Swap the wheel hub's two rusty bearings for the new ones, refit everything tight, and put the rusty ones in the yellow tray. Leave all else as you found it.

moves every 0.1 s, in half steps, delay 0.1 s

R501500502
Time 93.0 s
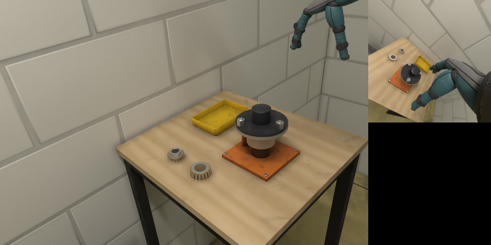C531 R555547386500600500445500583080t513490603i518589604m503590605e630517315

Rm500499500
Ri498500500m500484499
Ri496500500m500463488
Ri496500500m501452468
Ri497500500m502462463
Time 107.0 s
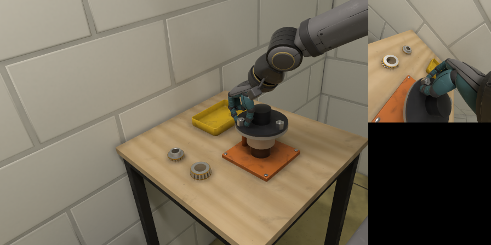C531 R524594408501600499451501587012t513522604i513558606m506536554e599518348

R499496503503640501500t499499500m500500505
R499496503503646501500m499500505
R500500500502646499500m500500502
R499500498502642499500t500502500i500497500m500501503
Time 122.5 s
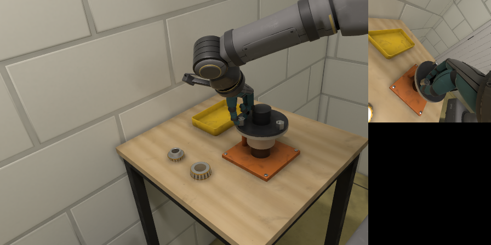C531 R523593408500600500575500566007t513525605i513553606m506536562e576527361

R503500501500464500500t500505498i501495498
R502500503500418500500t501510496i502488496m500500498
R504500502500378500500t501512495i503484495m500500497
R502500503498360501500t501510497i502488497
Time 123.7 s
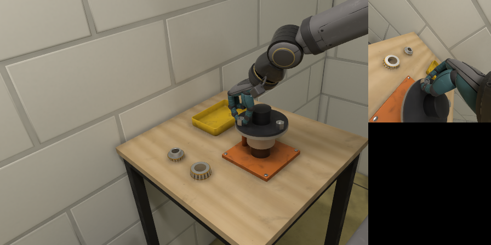C531 R524593408501600500427501568004t513528604i513552605m506536554e601517348

R498498504499426503500m500501499
R498498504499450503500
hold
R497498502498494501500
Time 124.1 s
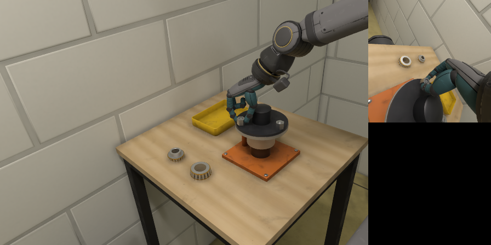C531 R523593409500600501406500535005t514527604i514552605m506537553e600518350

hold
hold
hold
hold
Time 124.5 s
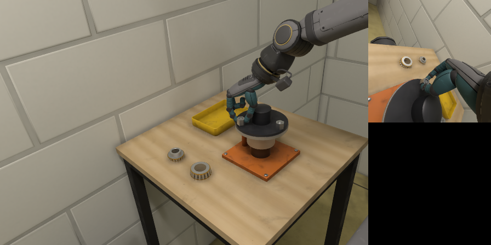C531 R523593409500600500406500535005t514527604i514551605m506537553e600518350

Rt500508498i501492498
R499498503500504500500t500501500i500499500
R501500502499528498500t500499500i500501500
R503500501499556498500t500499500i500502500
R502500499499576498500t500499500i500502500
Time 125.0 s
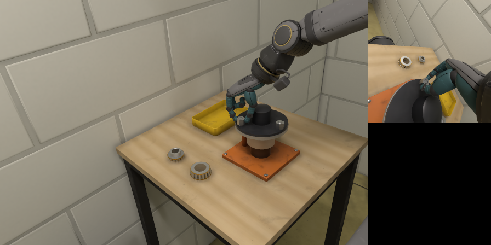C531 R524593409501600500411501546008t514525604i514553605m506537553e601518349

R502500499500582500500t500498500i500502500
R500500500501586502500i500502500
R501500502501592502500
R501498502503606501500
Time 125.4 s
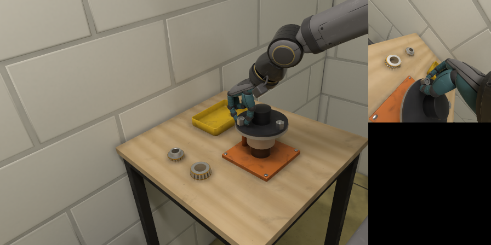C531 R524594408501600499449501586011t514523604i513556605m506537553e601517348

R499496503503622501500i500500499
R498496501503636501500
R498496501503644501500t500499500m500500501
R500498500503646501500i500501501m500499505
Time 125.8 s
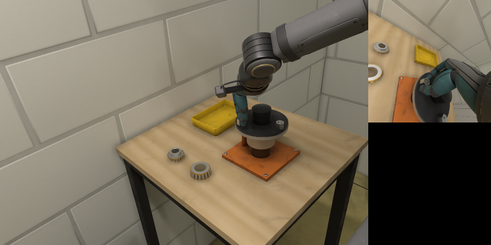C531 R523593408500600499512501599011t514523604i514556604m506537553e591520353

R499500498502646499500t499500500i499503501m499499508
R501500497502616499500t499504500i499497501m499500508
R502502499501570497500i499495500
R503500501t500504500
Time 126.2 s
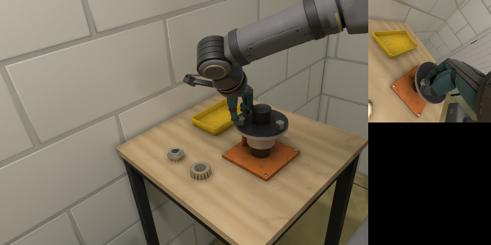C531 R523593408500600500574500567007t513525604i512555606m505537562e577527361

Rt500504500i501494500m500500501
R501500502500474500500t500501500i500497500
R502500503500428500500t500507498i501492498m500500499
R502500503498386501500t501513496i502486495m500500497
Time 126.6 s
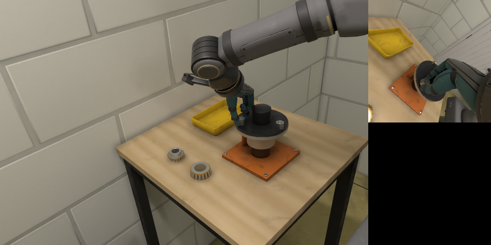C531 R523593408500600500566500575006t513526605i513553606m505536562e579526360

R504498502498362501500t501511497i502488496
R502498503500356500500t501506498i501494498m500500497
R502498503500354500500t501508497i501493497m500500497
R501500502500364500500t500510497i501491497
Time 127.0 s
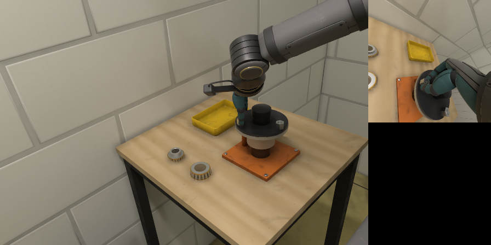C531 R524593408501600499481501598005t514527604i513552605m505537558e595519351

R501498502499380503500t500511496i502489496m500500497
R499498503499396503500t500513496i502486495
R499498506499408503500t501513495i503484494m500500498
R499498506501414502500m500500498
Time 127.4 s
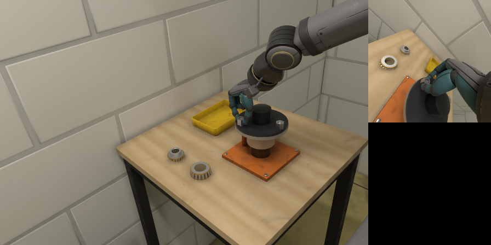C531 R524593408501600499433501574004t513528604i513553605m505537555e601517347

R499498506501414502500m500500498
R498496504501420502500t500513496i502485495
R498496504501444502500i502486495m500501498
Rt500509497i501490497m500501499
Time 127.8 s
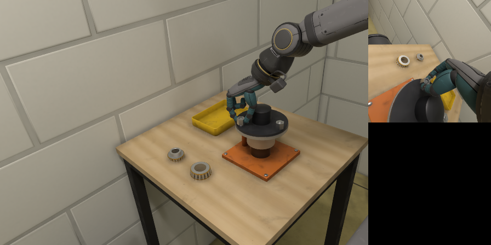C531 R523593409500600500407500537005t514527604i513552605m505537553e600518350

Rt500503499i501498499m500500501
R499498503500506500500t500500499i500501500
R501500502500534500500t500499500i500502500
R502500499500560500500t500499500i500503500
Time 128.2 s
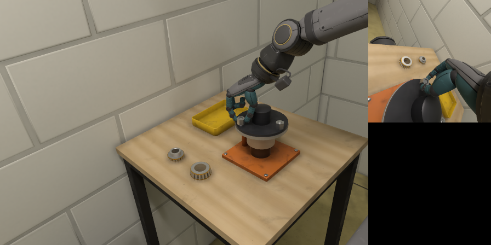C531 R523593409501600500410500544008t514525604i513553605m505537554e600518350

R502500499500578500500t500499500i500503500
R499498498500584500500
R499498498498588501500
R500498500501592502500
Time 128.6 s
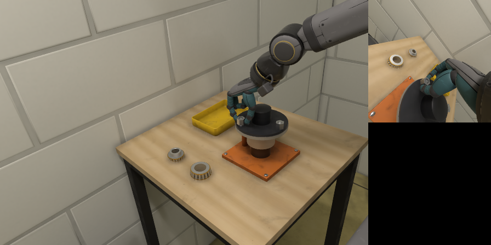C531 R524593408501600499440502580010t514524604i513556605m505537554e601517347

R501498502503608501500
R502498503503626501500
R499496503503640501500
R499498503503644501500t500499500m500500501
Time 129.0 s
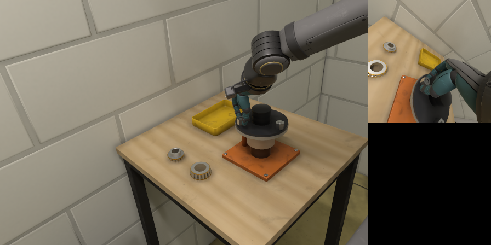C531 R524593408500600499496501600010t514524604i513556605m505537554e594519351

R498498501502646499500t499498500i500501500m500499504
R499500498502642499500t499500500i499500500m500500508
R501500497502608499500t499503500i500497500m500500507
R502502499501562497500i500492500
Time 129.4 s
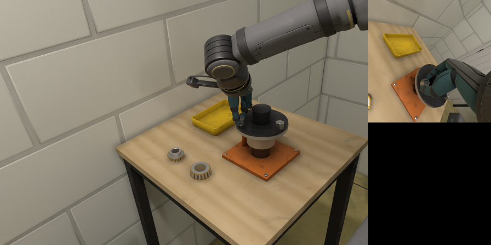C531 R523593408500600500568500573010t513524604i513556605m505536561e578526360

R503500501i500496500
R503500501500502500500t500501500
R501500502500464500500t500504499i500496498
R501500502500418500500t501510497i502490496m500500498
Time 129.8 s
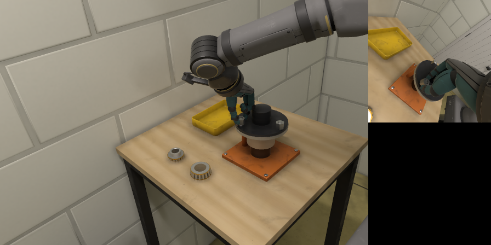C531 R523593408500600500569500572007t513526604i513553605m505537562e577527361

R502500503498378501500t501515495i502485495m500500497
R502498503498360501500
R502498503500356500500m500500497
R501498502500356500500m500500497
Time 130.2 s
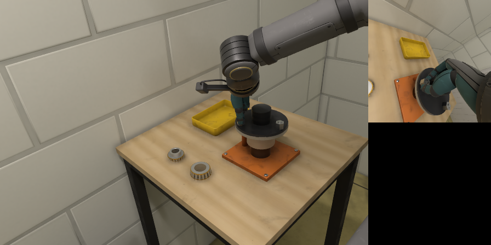C531 R523593408500600499508501600005t513526604i513551605m505537559e592520353

R501498502500368500500
R501498502499382503500i502487495m500500497
R501498504499398503500
R501498504499408503500
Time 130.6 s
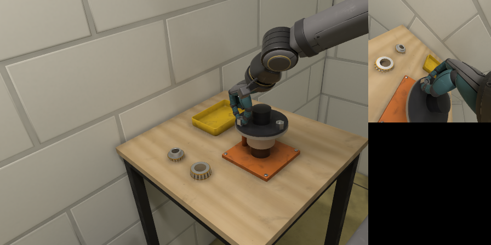C531 R524593408501600499436501576004t513528603i513552605m505537556e601517347

R501498504501414502500t501512496i503485495m500500498
R499498506501414502500
R498498504499426503500
R498498504499452503500m500501498
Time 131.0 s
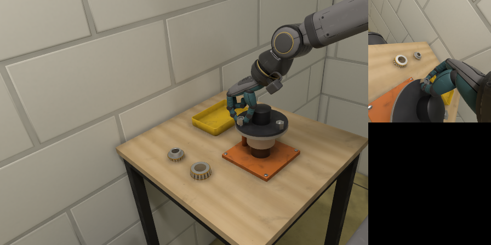C531 R524593409501600501410501544004t514527603i514552605m505537554e601518349

hold
R498498501
hold
hold
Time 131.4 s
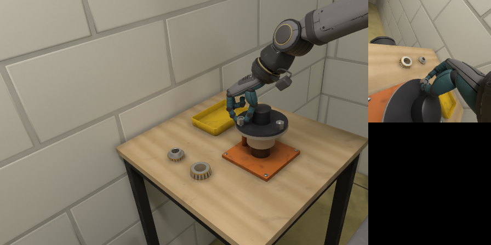C531 R523593409500600501406500535005t513527604i514551605m505538552e600518350

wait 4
R498498501
hold
Rt501514495i501487495
hold
hold
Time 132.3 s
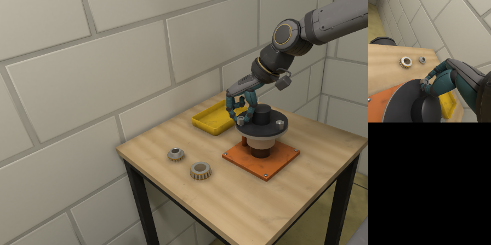C531 R523593409500600501406500535006t513526604i513551605m505538552e600518350

Rt501508498i501493498
R499498503500504500500t500501500i500499500
R501498502499528498500t500499500i500501500
R503500501499556498500t500499500i500502500
R502500499499576498500t500498500i500502500
R502500499500582500500i501502500
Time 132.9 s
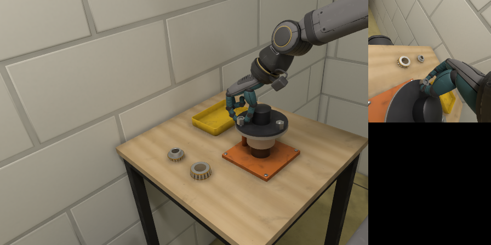C531 R523593408501600500414501551008t513524604i513553605m505538552e601517348

R500498500501586502500
R501498502501592502500i501501500
R501498502501606502500
R501498502503622501500
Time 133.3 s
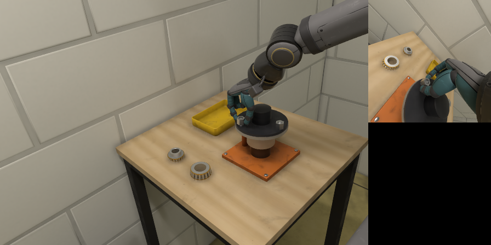C531 R523593408501600499456502590011t513523604i514556605m505538552e600518348

R499498503503636501500
R498498501504644499500i500499499
R498498501503646501500i499500500m500499502
R499500498502646499500i498502500m500499507
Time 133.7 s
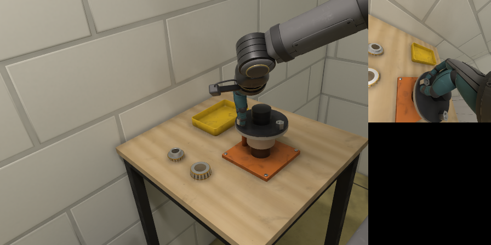C531 R523593408500600499523501597011t513523604i515555605m505538552e587521356

R502500499502616499500t500504500i499496500m500499510
R502500499501570497500i499497500
Rt500504500i500496500
R502500499500508500500t500504500i500502500
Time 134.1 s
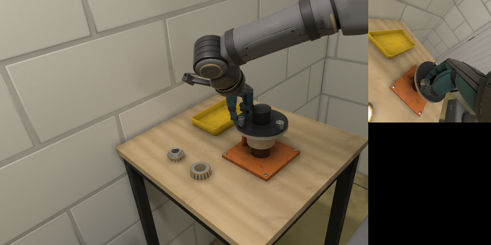C531 R523593408500600500574500567007t513525604i513554605m506536562e576527361

R503500501500474500500t500504500
R502500503500426500500t500503499i500495499
R503498505500384500500t500509497i501488497m500500497
R505498504500362500500t501513495i502484495
